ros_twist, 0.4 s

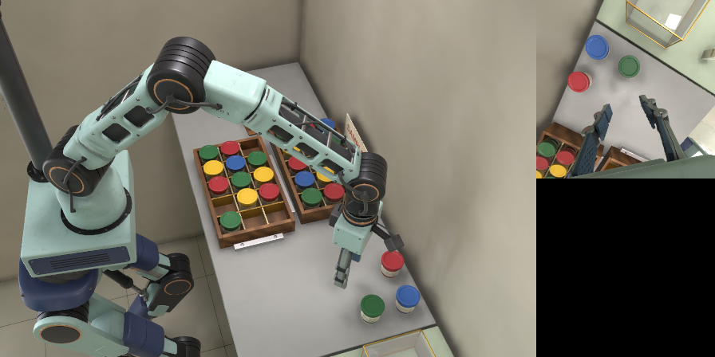R 534 -216 103, -1 1 -100, -62 -78 0, 61. Base. Camera 255 -836 1130, 12 65 -75, 98 -18 0

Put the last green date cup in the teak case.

twist: {linear: {x: 0.092, y: -0.140, z: -0.029}, angular: {x: 0.00, y: 0.00, z: 0.00}}
gripper: {position: 0.061}
cmd_vel: {linear: {x: 0.000, y: 0.000}, angular: {z: 0.000}}
